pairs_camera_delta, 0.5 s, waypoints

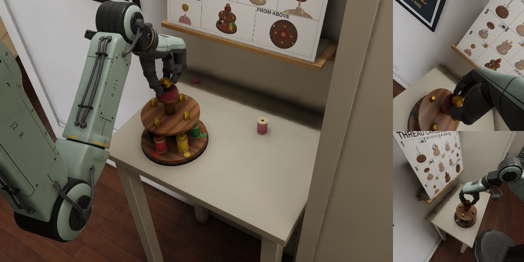R -78 -120 974, 8 71 70, 49 -64 59, 31, tips 19 31 148, 31 81 150, 8 82 150, -13 50 73. Camera 800, -8 -71 -70

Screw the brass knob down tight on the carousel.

position x=+2 y=+0 z=+0 rotation rx=-2.9 ry=-29.4 rz=-28.7 grip=+1 thumb thumb_x=+0 thumb_y=+0 thumb_z=+0 index index_x=+0 index_y=+1 index_z=+0 middle middle_x=+0 middle_y=+0 middle_z=+0 ring ring_x=+0 ring_y=-1 ring_z=+6
